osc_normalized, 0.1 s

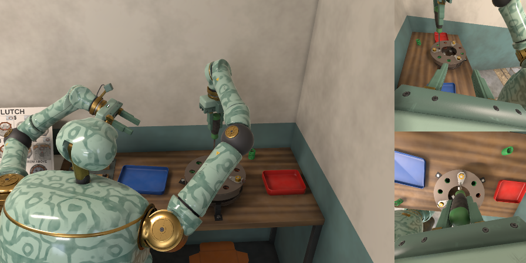R 607 -255 269, 1 1 -100, 63 -77 0, 29. L 488 12 286, 1 -91 -42, -100 0 -1, 52. Base. Camera -514 -491 991, 81 22 -55, 27 -96 2

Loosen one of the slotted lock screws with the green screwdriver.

[-0.001, -0.004, 0.000, -0.002, -0.001, 0.323, 0.66, 0.000, 0.000, 0.000, 0.000, 0.000, 0.000, 0.05, 0.000, 0.000, 0.000]
